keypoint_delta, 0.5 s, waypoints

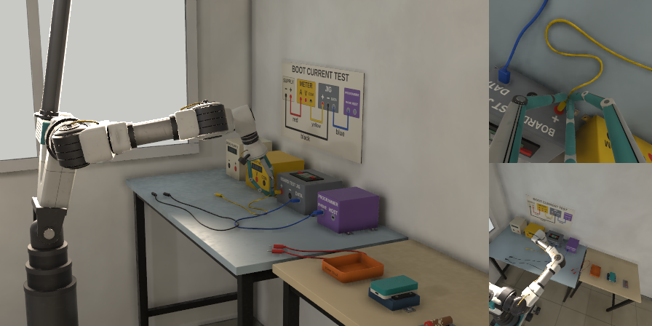R 89 647 2371, 33 93 15, -43 0 90, 1, tips 0 -14 198, 6 -1 201, 0 0 199. Base. Camera 695, 0 22 97, 100 0 0

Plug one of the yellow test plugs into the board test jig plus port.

R511498505514499473488499527t500517494i467485483m527485485 B500500500
